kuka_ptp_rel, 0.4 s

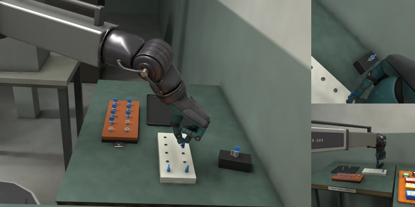R joints 36 83 231 17 -56 -34, 711 -418 82, -9 2 -100, 98 -15 -9, 0, tips 23 39 122, 22 55 120, 6 29 74, -7 27 66, -18 29 66. Torso joints 679. Base. Camera 449 -970 495, 27 84 -46, 96 -28 7

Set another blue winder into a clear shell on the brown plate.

PTP_REL {A1 -6.52, A2 -0.32, A3 -77.7, A4 -22.28, A5 3.49, A6 43.59}
GRIP(0.2)
